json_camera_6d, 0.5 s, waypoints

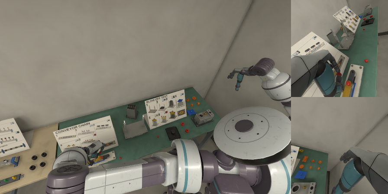R 689 -114 1039, -1 68 73, 6 -73 68, 119, tips 21 -14 152, 30 130 154, 6 130 155. L -356 434 1039, 0 68 73, -39 67 -63, 2, tips 24 -41 133, 27 -72 135, 9 -55 79. Base. Camera 2012, 1 -68 -73
{"right": {"position": [0.689, -0.114, 1.039], "rotation": [-0.998, -0.053, 0.031, 0.060, -0.727, 0.684], "gripper": 0.119, "thumb": [0.021, -0.014, 0.152], "index": [0.030, 0.130, 0.154], "middle": [0.006, 0.130, 0.155]}, "left": {"position": [-0.356, 0.434, 1.039], "rotation": [0.921, 0.286, -0.264, -0.389, 0.674, -0.628], "gripper": 0.002, "thumb": [0.024, -0.041, 0.133], "index": [0.027, -0.072, 0.135], "middle": [0.009, -0.055, 0.079]}, "base": [0.000, 0.000, 0.000]}

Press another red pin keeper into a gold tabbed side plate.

{"right": {"position": [0.690, -0.115, 1.038], "rotation": [-0.998, -0.053, 0.033, 0.061, -0.728, 0.682], "gripper": 0.119, "thumb": [0.021, -0.014, 0.152], "index": [0.030, 0.130, 0.154], "middle": [0.006, 0.130, 0.155]}, "left": {"position": [-0.446, 0.490, 1.026], "rotation": [0.983, 0.140, -0.122, -0.185, 0.715, -0.674], "gripper": 0.000, "thumb": [0.025, -0.045, 0.131], "index": [0.028, -0.068, 0.133], "middle": [0.009, -0.055, 0.079]}, "base": [0.000, 0.000, -0.001]}
